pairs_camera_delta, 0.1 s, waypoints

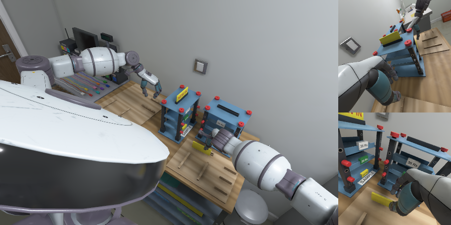R 217 183 1007, -26 62 74, 53 -55 65, 22, tips 21 37 153, 34 79 154, 9 79 154. L -117 -114 1137, -6 74 67, -100 -8 0, 33, tips 21 -31 153, 34 -85 154, 9 -85 154. Base. Camera 890, 5 -74 -67

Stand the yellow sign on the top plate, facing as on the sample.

R: position x=-1 y=+25 z=+22 rotation rx=-0.1 ry=-0.5 rz=-0.3 grip=+1 thumb thumb_x=+0 thumb_y=+0 thumb_z=+0 middle middle_x=+0 middle_y=+0 middle_z=+0 | L: position x=+1 y=+0 z=+0 rotation rx=+0.3 ry=+0.2 rz=+0.3 grip=+1 thumb thumb_x=+0 thumb_y=+0 thumb_z=+0 index index_x=+0 index_y=+1 index_z=+0 middle middle_x=+0 middle_y=+0 middle_z=+0 | base forward=+0 left=+0 turn_left=+0.0
